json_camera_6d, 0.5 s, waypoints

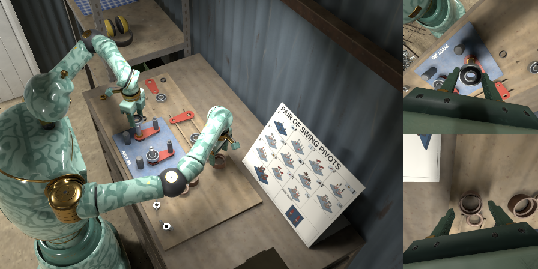R 65 80 1475, 1 66 75, -58 62 -53, 77. L -258 -61 1498, 1 66 75, 37 -70 61, 51. Base. Camera 1233, -1 -66 -75
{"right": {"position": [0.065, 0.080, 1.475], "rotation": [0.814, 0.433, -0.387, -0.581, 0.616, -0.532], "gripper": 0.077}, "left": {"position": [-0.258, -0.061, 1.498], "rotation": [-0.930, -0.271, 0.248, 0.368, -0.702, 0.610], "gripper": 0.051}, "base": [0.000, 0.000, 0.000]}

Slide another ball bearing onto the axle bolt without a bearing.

{"right": {"position": [0.065, 0.080, 1.475], "rotation": [0.814, 0.432, -0.388, -0.581, 0.617, -0.531], "gripper": 0.078}, "left": {"position": [-0.259, -0.048, 1.513], "rotation": [-0.930, -0.271, 0.249, 0.368, -0.702, 0.609], "gripper": 0.041}, "base": [0.000, 0.000, 0.000]}
